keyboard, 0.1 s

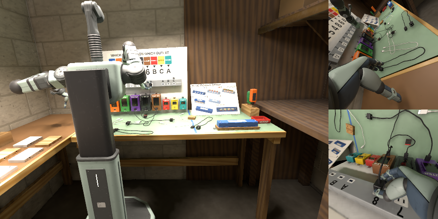R -133 160 1506, 78 2 63, -1 100 -2, 19, tips 12 24 104, 20 55 105, 5 56 105, -8 36 47. L -741 273 1273, 1 100 0, -92 1 -38, 81, tips 13 10 103, 18 -89 104, 3 -90 105, -11 -90 102. Base. Camera 447, -1 25 97, 100 5 0

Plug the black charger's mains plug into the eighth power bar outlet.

R> r1 w3 x15
